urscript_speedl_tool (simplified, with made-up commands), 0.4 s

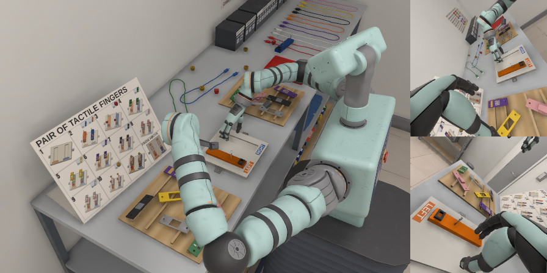R 109 913 1007, -2 100 -2, -74 -3 -67, 47, tips 13 10 105, 18 69 106, 4 69 106. L -37 735 727, 0 100 0, 2 0 -100, 81, tips 13 10 103, 18 -89 104, 3 -90 105. Base. Camera 1847, 1 68 74, 100 -1 0

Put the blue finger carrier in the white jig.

right: speedl(in_tool([-0.063, -0.137, -0.017, 0.03, -0.01, 0.70]), a=5)
right: rq_move(108)
right: set_thumb([0.000, 0.000, 0.000])
right: set_index([0.000, 0.000, 0.000])
right: set_middle([0.000, 0.000, 0.000])
left: speedl(in_tool([0.000, 0.000, 0.000, 0.00, 0.00, 0.00]), a=5)
left: rq_move(0)
left: set_thumb([0.000, 0.000, 0.000])
left: set_index([0.000, 0.000, 0.000])
left: set_middle([0.000, 0.000, 0.000])
set_base([0.000, 0.000, 0.000])
